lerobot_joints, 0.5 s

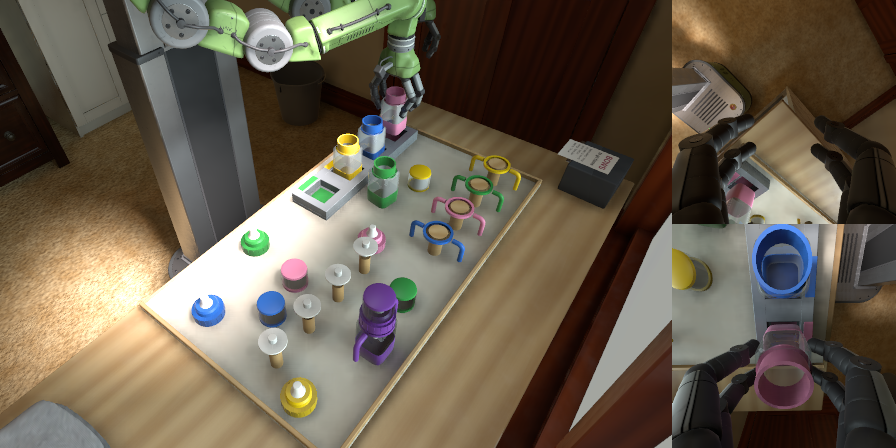R joints -59 27 23 53 133 130 12, 355 264 116, 0 0 -100, -100 -2 0, 51, tips 18 -34 146, 18 33 146, -18 34 146, -18 -33 146. L joints 57 -32 70 75 120 148 -70, 263 484 141, 0 0 -100, 68 74 0, 66, tips 18 41 146, 18 -41 146, -18 -41 146, -18 41 146. Torso joints 715. Base. Camera 883 -626 760, -43 54 -72, 78 62 0
{"right_j1.pos": -59.2, "right_j2.pos": 27.3, "right_j3.pos": 22.9, "right_j4.pos": 53.2, "right_j5.pos": 133.2, "right_j6.pos": 129.7, "right_j7.pos": 11.6, "right_grip.pos": 40, "right_thumb_x.pos": 18.4, "right_thumb_y.pos": -33.5, "right_thumb_z.pos": 146.3, "right_index_x.pos": 18.4, "right_index_y.pos": 33.3, "right_index_z.pos": 146.4, "right_middle_x.pos": -18.4, "right_middle_y.pos": 33.8, "right_middle_z.pos": 146.4, "right_ring_x.pos": -18.4, "right_ring_y.pos": -33.1, "right_ring_z.pos": 146.2, "left_j1.pos": 57.4, "left_j2.pos": -32.0, "left_j3.pos": 69.7, "left_j4.pos": 75.3, "left_j5.pos": 119.8, "left_j6.pos": 148.1, "left_j7.pos": -70.2, "left_grip.pos": 53, "left_thumb_x.pos": 18.4, "left_thumb_y.pos": 41.1, "left_thumb_z.pos": 146.5, "left_index_x.pos": 18.4, "left_index_y.pos": -41.4, "left_index_z.pos": 146.5, "left_middle_x.pos": -18.4, "left_middle_y.pos": -41.0, "left_middle_z.pos": 146.4, "left_ring_x.pos": -18.4, "left_ring_y.pos": 40.9, "left_ring_z.pos": 146.3, "t1.pos": 715.2, "forward.pos": 0.0, "left.pos": 0.0, "turn_left.pos": 0.0}

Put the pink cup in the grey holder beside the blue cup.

{"right_j1.pos": -59.2, "right_j2.pos": 28.4, "right_j3.pos": 18.5, "right_j4.pos": 52.4, "right_j5.pos": 137.3, "right_j6.pos": 123.2, "right_j7.pos": 16.9, "right_grip.pos": 29, "right_thumb_x.pos": 18.4, "right_thumb_y.pos": -23.0, "right_thumb_z.pos": 144.1, "right_index_x.pos": 18.4, "right_index_y.pos": 18.1, "right_index_z.pos": 143.1, "right_middle_x.pos": -18.4, "right_middle_y.pos": 18.5, "right_middle_z.pos": 143.0, "right_ring_x.pos": -18.4, "right_ring_y.pos": -17.8, "right_ring_z.pos": 142.8, "left_j1.pos": 57.4, "left_j2.pos": -32.0, "left_j3.pos": 69.7, "left_j4.pos": 75.3, "left_j5.pos": 119.8, "left_j6.pos": 148.1, "left_j7.pos": -70.2, "left_grip.pos": 53, "left_thumb_x.pos": 18.4, "left_thumb_y.pos": 41.3, "left_thumb_z.pos": 146.5, "left_index_x.pos": 18.4, "left_index_y.pos": -40.9, "left_index_z.pos": 146.5, "left_middle_x.pos": -18.4, "left_middle_y.pos": -41.4, "left_middle_z.pos": 146.5, "left_ring_x.pos": -18.4, "left_ring_y.pos": 40.9, "left_ring_z.pos": 146.4, "t1.pos": 715.2, "forward.pos": 0.1, "left.pos": 0.0, "turn_left.pos": 0.0}
